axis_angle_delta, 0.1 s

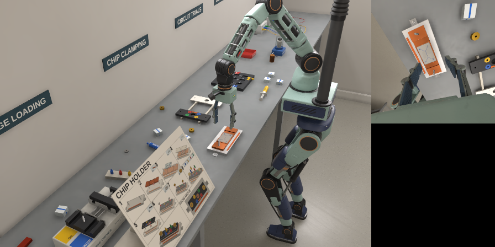R 307 398 98, 0 1 -100, 99 -11 0, 74. Base. Camera -229 1703 1011, 42 -73 -55, -88 -47 -4

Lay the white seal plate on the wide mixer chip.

position: 2.5 -3.2 0.6; rotation: -0.02 0.05 -1.00 9.0
base: 0.0 0.0 0.0
